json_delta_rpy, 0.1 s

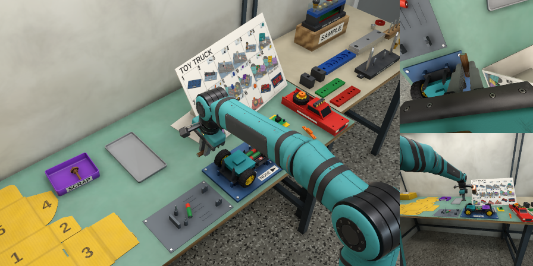R 742 51 106, 18 3 -98, 97 18 18, 13. Camera -89 504 1098, 64 -33 -70, -47 -88 -1

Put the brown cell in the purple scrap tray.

{"arm": {"position": {"x": 8.4, "y": 23.3, "z": -0.7}, "rotation": {"roll": 0.0, "pitch": 0.5, "yaw": -0.6}, "grip": 0.07}}
